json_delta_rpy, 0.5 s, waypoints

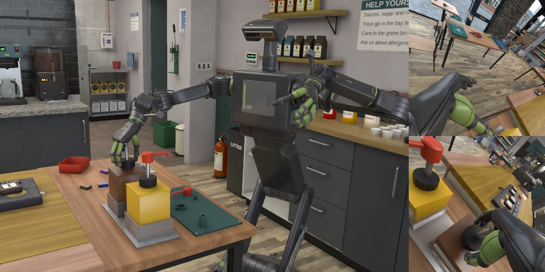R 655 -201 187, 0 0 -100, 100 0 0, 63, tips 15 8 124, 24 86 125, 6 86 125, -10 40 66, -22 40 59. L 457 312 413, 73 -51 -45, -48 -86 21, 96, tips 15 12 123, 21 -106 124, 4 -106 125, -13 -107 122, -28 -104 102. Base. Camera 1510 837 613, -76 -61 -24, -63 78 2

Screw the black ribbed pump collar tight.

{"right": {"position": {"x": 2.5, "y": -0.9, "z": 2.0}, "rotation": {"roll": -0.2, "pitch": -0.4, "yaw": 49.6}, "grip": 0.63, "thumb": {"thumb_x": 0.0, "thumb_y": 2.2, "thumb_z": 0.0}, "index": {"index_x": 0.0, "index_y": -2.1, "index_z": 0.0}, "middle": {"middle_x": 0.0, "middle_y": -1.6, "middle_z": 0.0}, "ring": {"ring_x": 0.0, "ring_y": 0.0, "ring_z": 0.1}, "little": {"little_x": -0.1, "little_y": -1.0, "little_z": 0.9}}, "left": {"position": {"x": 0.0, "y": -0.2, "z": 0.1}, "rotation": {"roll": 0.0, "pitch": -0.1, "yaw": 0.0}}, "base": {"forward": -0.1, "left": -0.1, "turn_left": 0.0}}
